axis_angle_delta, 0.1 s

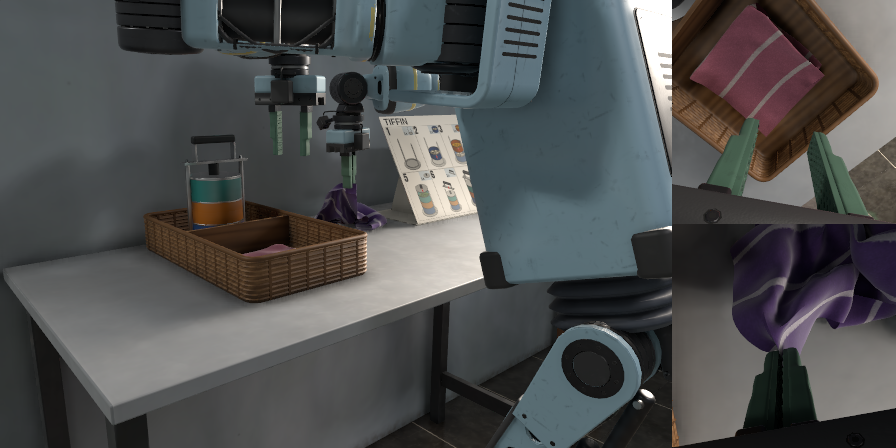R 523 -28 124, 1 -2 -100, 26 -96 2, 2. L 380 237 226, 2 -1 -100, -86 -51 -1, 40. Base. Camera -379 793 304, 74 -64 -22, -66 -76 0

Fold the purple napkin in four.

right position: 0.0 -1.3 6.6; rotation: -0.03 0.03 -1.00 11.0; gripper: 0.0
left position: 0.5 -2.4 0.5; rotation: -0.71 -0.59 0.38 6.6
base: 0.0 0.0 0.0
